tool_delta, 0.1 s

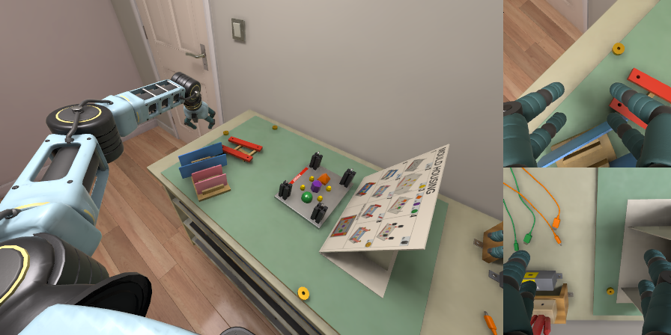R 473 332 104, 0 100 0, -76 0 65, 112, tips 19 -66 131, 19 66 131, -19 66 131, -19 -66 131. L -200 440 695, -2 87 50, 100 1 3, 45, tips 19 31 131, 19 -31 131, -19 -31 131, -19 30 131. Base. Head 27 45. Camera 606, 0 71 71, 100 0 0

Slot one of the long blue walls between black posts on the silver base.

R500500500i500500500m500500500r500500500 L495500498498499504494t500494500i500506500m500505500r500494500 B500500500
